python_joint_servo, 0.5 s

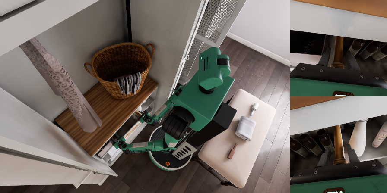R joints 19 -4 -88 59 -44 -73 -71, 451 108 182, 87 -7 -49, -8 -100 0, 45. L joints -7 -5 39 78 68 -42 92, 481 429 182, 86 -9 -50, -10 -99 0, 45. Torso joints 945. Camera 62 574 1636, 27 -40 -87, -79 -61 3
right.servo_j([0.331, -0.078, -1.538, 1.022, -0.770, -1.271, -1.236])
right.gripper.move(0.045)
left.servo_j([-0.117, -0.082, 0.683, 1.356, 1.191, -0.731, 1.608])
left.gripper.move(0.045)
torso.move(0.945)

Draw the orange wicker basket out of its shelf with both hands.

right.servo_j([0.371, -0.088, -1.511, 0.974, -0.747, -1.218, -1.242])
left.servo_j([-0.054, -0.068, 0.665, 1.302, 1.152, -0.706, 1.631])
